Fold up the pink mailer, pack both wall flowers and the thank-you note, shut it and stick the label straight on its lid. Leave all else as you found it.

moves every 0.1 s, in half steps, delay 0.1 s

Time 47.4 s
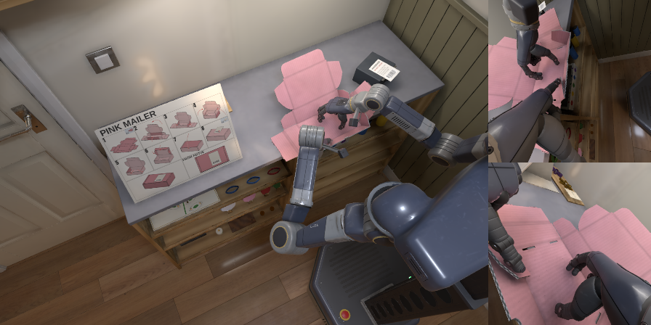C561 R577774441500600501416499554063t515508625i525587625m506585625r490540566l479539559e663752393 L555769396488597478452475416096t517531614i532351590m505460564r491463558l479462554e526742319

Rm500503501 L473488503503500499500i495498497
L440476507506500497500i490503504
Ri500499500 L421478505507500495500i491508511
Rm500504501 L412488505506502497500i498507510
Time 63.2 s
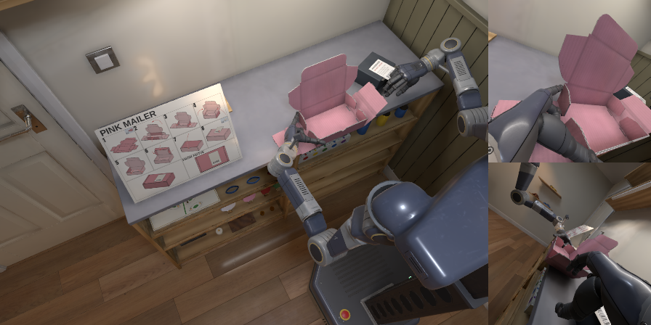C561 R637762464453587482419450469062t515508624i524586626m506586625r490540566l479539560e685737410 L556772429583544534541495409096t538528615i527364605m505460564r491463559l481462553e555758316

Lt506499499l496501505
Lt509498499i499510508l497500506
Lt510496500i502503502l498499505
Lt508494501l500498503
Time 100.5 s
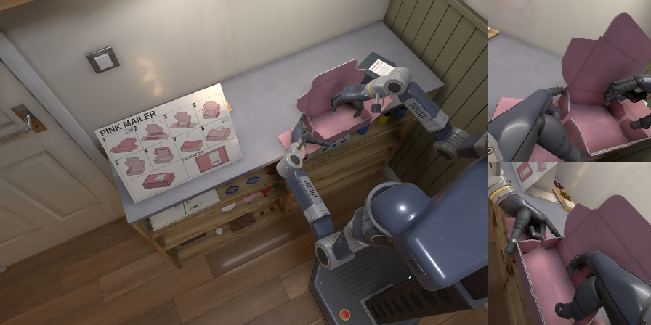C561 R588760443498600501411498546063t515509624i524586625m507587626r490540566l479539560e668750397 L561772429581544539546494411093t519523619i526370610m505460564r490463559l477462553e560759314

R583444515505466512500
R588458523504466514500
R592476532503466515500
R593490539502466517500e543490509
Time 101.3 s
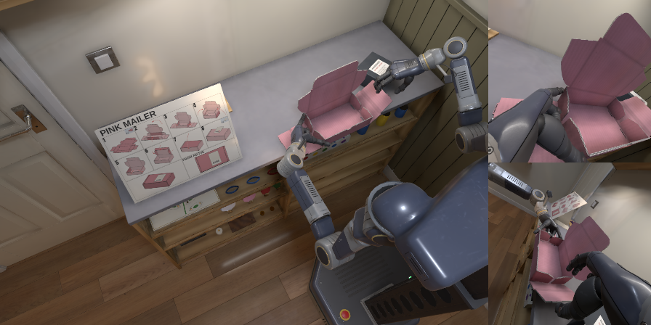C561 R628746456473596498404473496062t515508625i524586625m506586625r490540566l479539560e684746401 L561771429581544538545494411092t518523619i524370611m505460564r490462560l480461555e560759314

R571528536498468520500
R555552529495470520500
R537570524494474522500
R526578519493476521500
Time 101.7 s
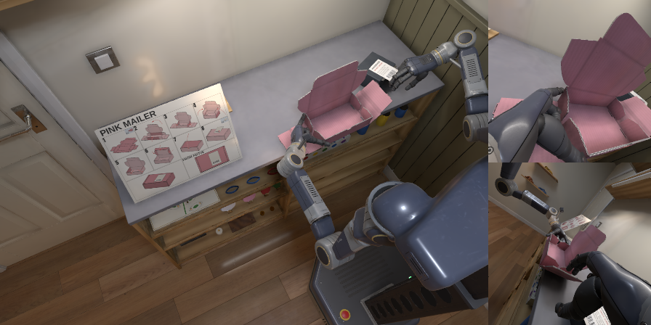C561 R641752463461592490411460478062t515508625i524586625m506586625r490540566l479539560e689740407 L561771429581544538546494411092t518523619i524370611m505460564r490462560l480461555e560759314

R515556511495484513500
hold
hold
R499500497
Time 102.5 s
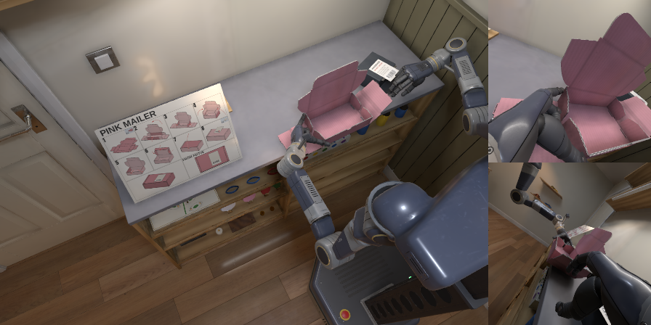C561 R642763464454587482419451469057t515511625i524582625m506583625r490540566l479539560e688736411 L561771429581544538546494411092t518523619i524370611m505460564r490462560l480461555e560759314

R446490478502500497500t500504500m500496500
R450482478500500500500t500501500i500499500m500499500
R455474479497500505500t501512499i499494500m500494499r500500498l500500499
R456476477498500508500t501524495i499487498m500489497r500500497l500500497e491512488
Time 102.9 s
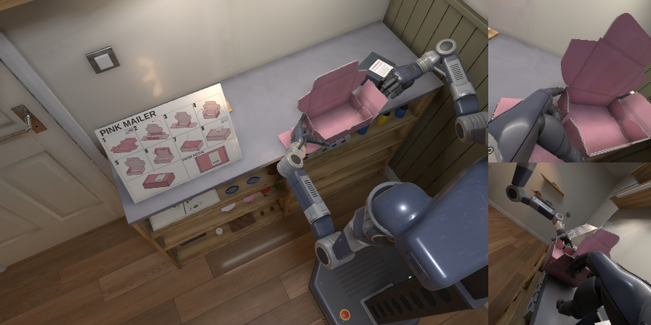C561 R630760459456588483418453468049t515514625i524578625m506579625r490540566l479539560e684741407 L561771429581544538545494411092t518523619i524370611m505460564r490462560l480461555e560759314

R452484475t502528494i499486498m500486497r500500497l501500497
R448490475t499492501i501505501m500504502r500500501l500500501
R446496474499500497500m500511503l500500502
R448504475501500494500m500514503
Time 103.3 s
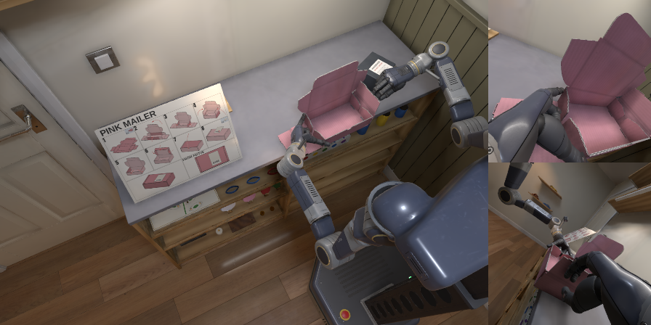C561 R621756455453587482419450468016t516536621i523567624m506567623r490540564l479539557e681743405 L561771429581544538546494411092t518523619i524370611m505460564r490462560l480461555e560759314

R450514474505500491500i500503500m501509501
R457522478505500487500t500498500m501505500
R464528482505500482500i500503500m500502500
R467524488506498485500i500504500m500501500
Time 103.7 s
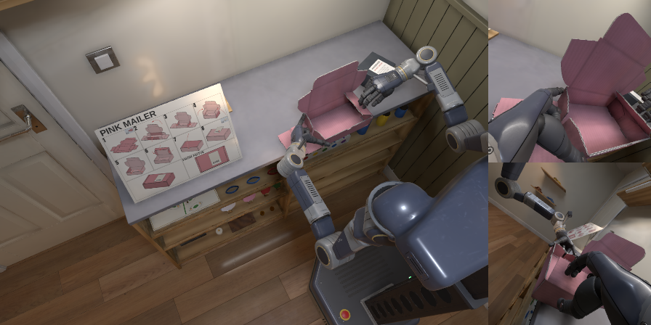C561 R610760449461591485415458467047t515516625i524575625m507581626r490540566l478539559e677746402 L561771429581544538546494411092t518523619i524370611m505460564r490462560l480461555e560759314

R470516492505494491500m500497500
R479508497502494497500i500503500
Rm500497500
Ri500499500
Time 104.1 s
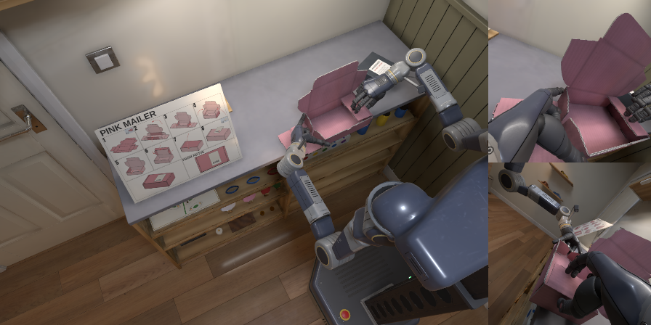C561 R605762448467593486414464463048t515516624i524579625m507579625r490540566l478539559e675745403 L561771429581544538545494411092t518523619i524370611m505460564r490462560l480461555e560759314

Rm499498500
R500502500501500498500i500498500m499496500
R500510500505498487500i500495500m500494500
R498520499512496475500
R497524498513496468500i500495500m500494500
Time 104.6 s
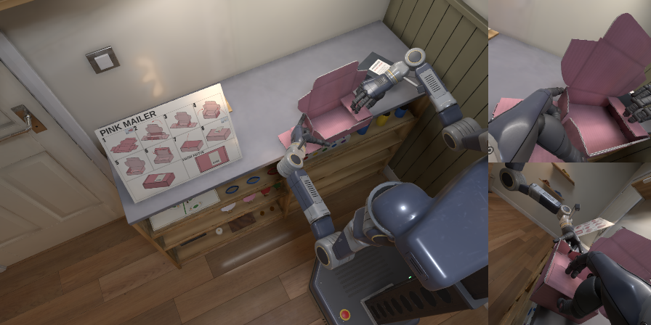C561 R605763448468594487414466463047t515516624i524578625m506578626r490540566l478539559e675745404 L561771429581544538545494411092t518523619i524370611m505460564r490462560l480461555e560759314

R498524496514496467500i500495500m500499499
R498526496517496466500i500495500
R498528496516496468500i500495500m500501500
R500518500510498478500t500508499i500498499m500496499e498490512
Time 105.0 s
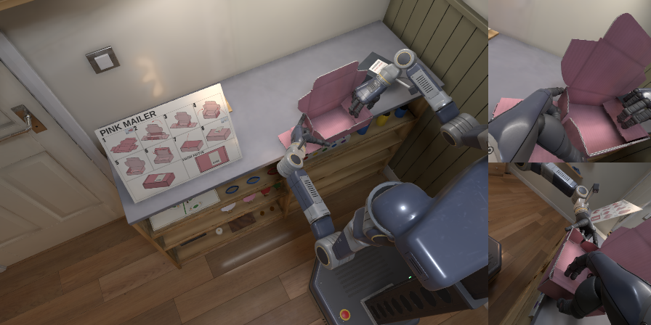C561 R605769448495600498410494457041t515516624i524570625m506574625r490540566l478539559e673743406 L561771429581544538545494411092t518523619i524370611m505460564r490462560l480461555e560759314

R503508502r500501499l500500499
R505502503502500497500t500508499i500499500m500495499r500501498l500500498 Ll499503498
R503500502m500496500 Lt502497502l500504497
R503498502t500503500i500497500 Ll500505497
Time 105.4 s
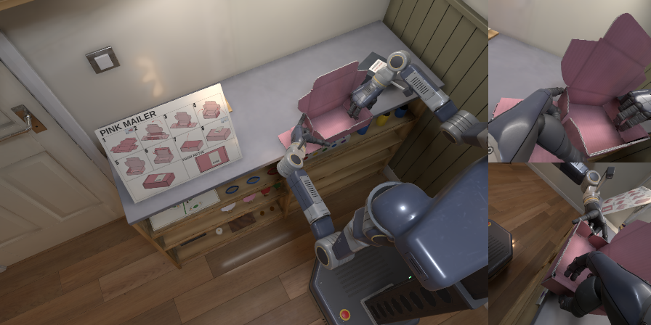C561 R606771448505600503410506456032t515523624i524569625m506571624r490541565l478539558e673741408 L561771429581544538545494411092t518523619i524370611m505460564r490462560l480461555e560759314

R504498500t500503500i499496500m500496500r500500499 Lt501495502
R506498501501500498500t500504500 Lt499498501l501501499
R506498501i499495499m500496499 Ll501497501
R504496500t501504499i500495499m500495499
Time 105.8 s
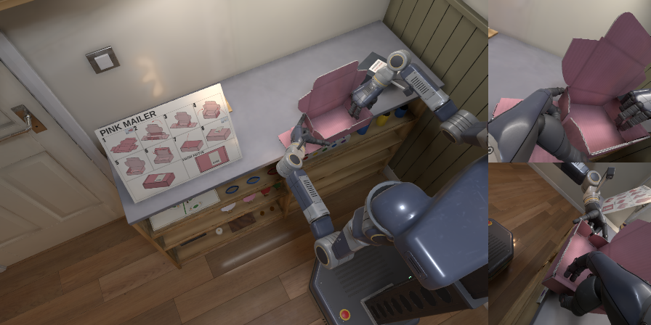C561 R606771449506600503410507456028t515525624i523568625m506568625r490541563l478539557e673741408 L561772429581544538545494411092t521522619i525371611m505460564r490463559l480465552e560759314

R504496500501500498500i500494499
hold
R503498502t500503499m500496499 Ll498499504
R506498501t500504500i499495499m500496499l501500499 Lt501497501l497498504
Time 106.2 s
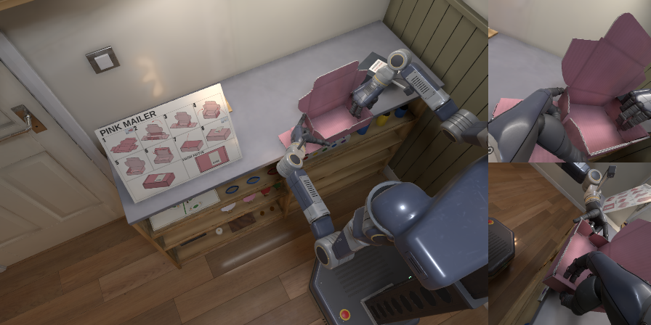C561 R607771449507600504410508456023t516528623i524566625m506566625r490541563l478539557e673741408 L561772429581544538545494411092t519522619i524371611m505460564r490462559l481463552e560759314

R506496501501500498500t500505500i499495499m500496499r500500499 Ll496498504
Rt500505500i499494499m499495499 Lt502498501l497498504
Rt500506498i499492498m499493498 Ll499498504
Rt500508498i499491498m499492498r500500499l500501499 Lt501498501l501499504
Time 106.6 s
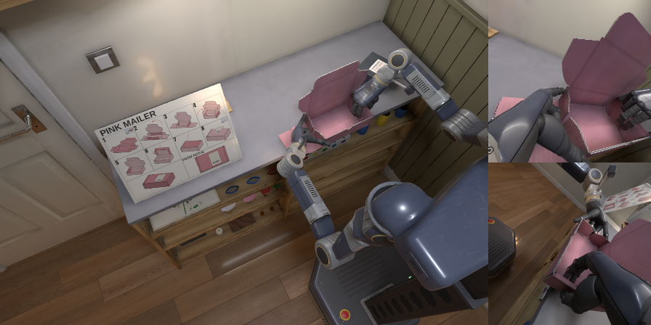C561 R608770449508600504410509456020t516530624i523565625m506565625r490541562l479539556e673741409 L562772429581544538545493411091t520522619i525370611m505460564r490462559l478462554e560759314

Rt500510498i499491498m500492498
Rt501511497m500492497
R502500501t501512497i499491498m500491497r500501499
Rt501513496i499490497m500491496l500500499
Rt501514496m500490496
Rt501515495i499489496r500500499
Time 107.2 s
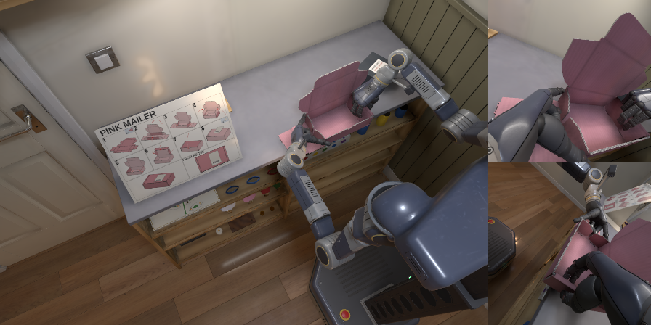C561 R608770449508600504410509456018t515531624i523563626m506563625r490541561l479540555e673741409 L562772429581544538545494411091t519522619i524370611m505460564r490462560l480461555e560759314

Rt501516494m499489495
Rt501517494
Rt501518494i498488496m499488495r500500499
Rt501519493l500500499
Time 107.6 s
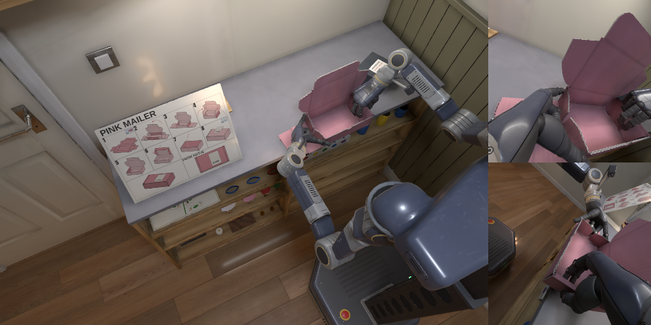C561 R608770449508600504410509456017t515531623i524562625m506563625r490541560l478540555e673741409 L562772429581544538545494411091t519522619i524370611m505460564r490462560l480461555e560759314

Rt501520493
Rt502521492i498487495m499487494r500501499
Rt502522492
hold
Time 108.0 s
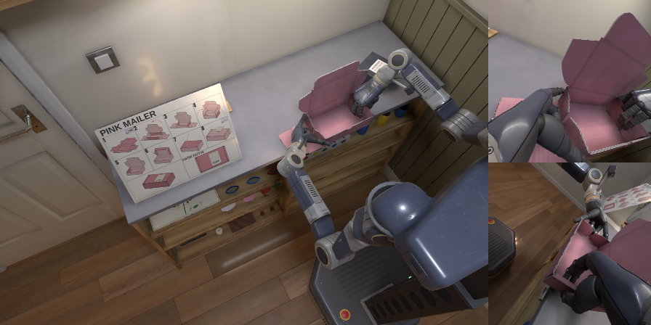C561 R608770449508600504410509456016t515531623i524562625m506563625r490542559l478540554e673741409 L562772429581544538545494411091t519522619i524370611m505460564r490462560l480461555e560759314

Rt502525491i498485495m500485494r499500499l501501499
Rt502525490
Rt503525489i498486495m500487494
Rt503525489i498489496m499490495r500500499l500500499
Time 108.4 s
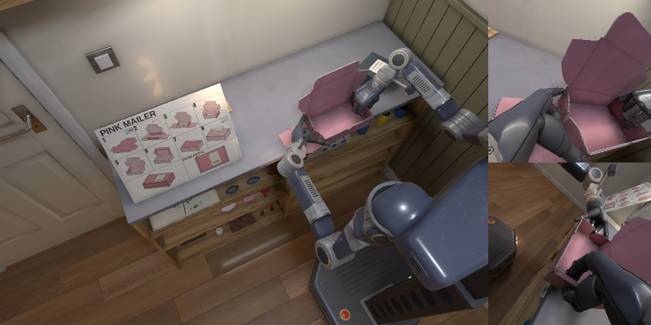C561 R609770449508600504410509457004t515536622i523555623m506555623r490542558l479541553e674741409 L562772429581544538545494411092t519522619i524370611m505460564r490462560l480461555e560759314

Rt503526489i498488496m499489495
R497506498t503528487i498487495m499488494r500501499
R498512499t503530486i497486494m500487494
R498518499t503531485i497485494m500486494r500501499
R500526500t504532484m499486493l500501499
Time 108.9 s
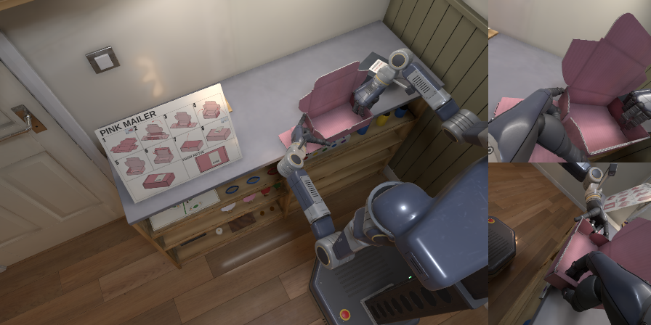C561 R608771450508600504410509456004t515536623i524555624m506555623r490543557l478541552e674741409 L562771429581544538545494411091t519522619i524370611m505460564r490462560l480461555e560759314

R502532501t504533483i497485493
R502540501t504534482i496484492m496486492r500500499
R502540501
hold
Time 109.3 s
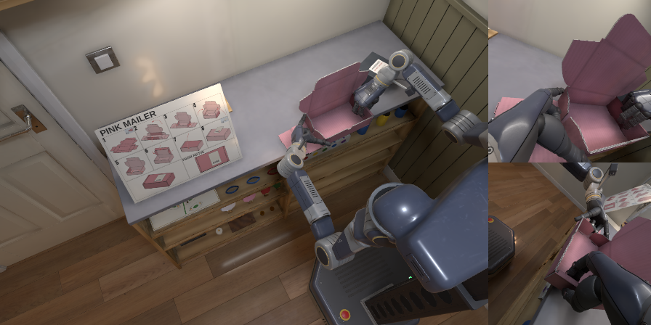C561 R608771450507600505410508456003t515536623i525553624m507554622r490543556l478542551e674741408 L562771429581544538545494411091t519521620i524370611m505460564r490462560l480461556e559759314

Ri493486494 Ll500502497
Lt502499501l501502496
hold
R504534500i498484493m496486494 Lt501498501l502501497
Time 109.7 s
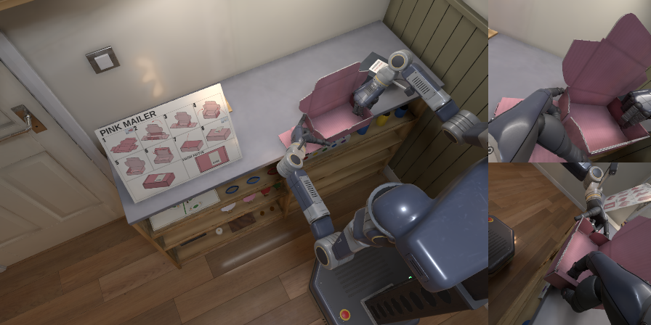C561 R608772450507600505410508456003t516535622i520553624m508554622r490543556l478542551e674741408 L561772429581544538545494411090t521521620i524371611m505460564r490463559l480463553e559759314

Rt504533484i500485493m497487494 Ll501500499
Rt503527489i502489495m497490496 Lt501498501l500499502
Rt503522492i503492497m497493498
Rt501518495i500494498m497495499
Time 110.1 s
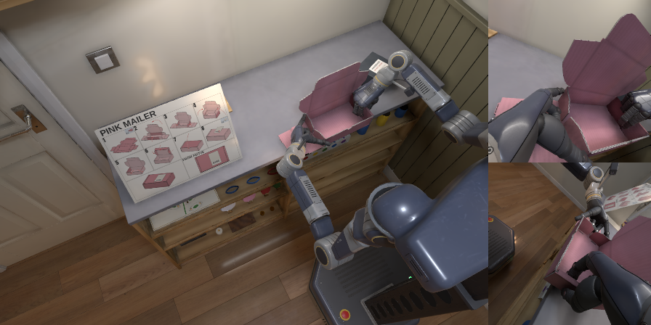C561 R608772450507600505410508456003t516535623i523553624m508554622r490543556l478542551e674741408 L561772429582544538545494411090t521521620i524371611m505460564r491463558l481463552e559759314

R504532500t501515495i499495498m499496499
R504532500t501514496i499495498
R506532501t501513496i499496498m500497499
Rt500512497i499496499r500500501
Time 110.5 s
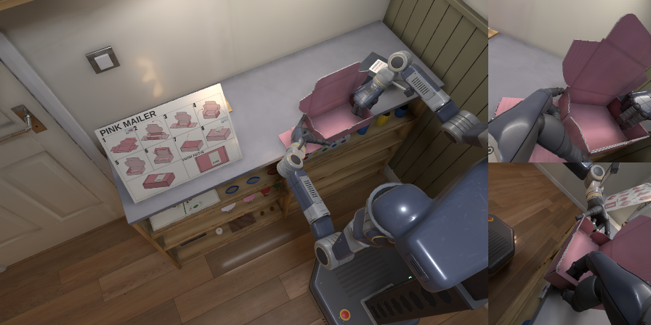C561 R608773450507600505410509456004t516534623i523554624m506554623r490543555l478542551e674741408 L562772429581544538545494411090t521520620i524371611m505460564r491463559l481463552e559759314

Rt500511497i499497499
Rm500498500
Rt500511497
hold
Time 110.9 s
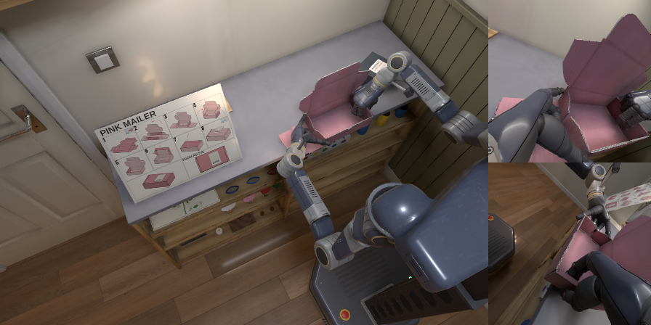C561 R608773450507600506411509456005t516534624i523554624m507554623r490543554l478542551e674741408 L562772429581544538545494411090t521520620i525371611m505460564r491462559l481463552e559759314

Rt500510497
Rt500509497i500498499m499498499
Rt500504499i500499500m500499500r500500501
Rt500499500i500501500m500501500r500500501
Rt500498500i500502500m501502500
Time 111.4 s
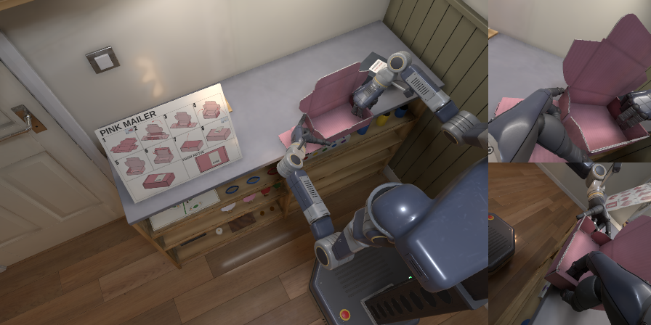C561 R608773450507600506411509456006t516533624i523554624m506554623r490543554l478542551e674742408 L562772429581544538545494411090t521520620i525371611m505460564r491462559l481463552e560759314

Rt500498500i500503500m500503500r500500501
hold
hold
Rm500501500
